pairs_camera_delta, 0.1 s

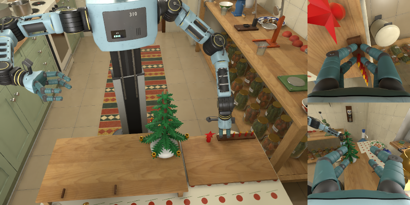R -330 -51 766, 97 25 -1, -18 66 -73, 50, tips 19 -33 131, 19 33 131, -19 33 131, -19 -33 131. L 382 171 1144, 19 75 63, 20 -66 72, 6, tips 19 11 131, 19 -11 131, -19 -12 131, -19 12 131. Base. Camera 948, -2 -74 -67

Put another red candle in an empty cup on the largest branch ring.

R: position x=+0 y=+0 z=+0 index index_x=+0 index_y=+0 index_z=+0 middle middle_x=+0 middle_y=-1 middle_z=-1 ring ring_x=+0 ring_y=+0 ring_z=+0 | L: position x=-1 y=-7 z=-6 grip=-6 thumb thumb_x=+0 thumb_y=-8 thumb_z=-4 index index_x=+0 index_y=+12 index_z=-6 middle middle_x=+0 middle_y=+13 middle_z=-6 ring ring_x=+0 ring_y=-13 ring_z=-6 | base forward=+0 left=+0 turn_left=+0.0
